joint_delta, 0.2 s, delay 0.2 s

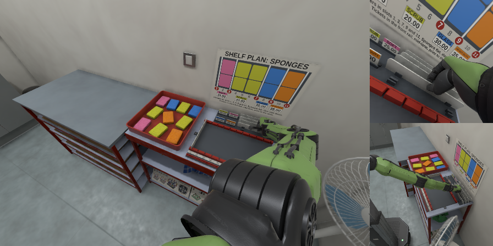R joints -32 64 40 -11 110, 156 -835 40, 8 -29 -95, 25 -92 30, 0, tips 15 40 124, 24 53 126, 6 53 125, -10 40 62. Torso joints 821. Base. Head -49 46. Camera 103 -61 723, 46 -52 -72, -75 -66 0

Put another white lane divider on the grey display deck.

R348576598457659500t501512495i498493497m499494497r500500496 B500500500 E500500
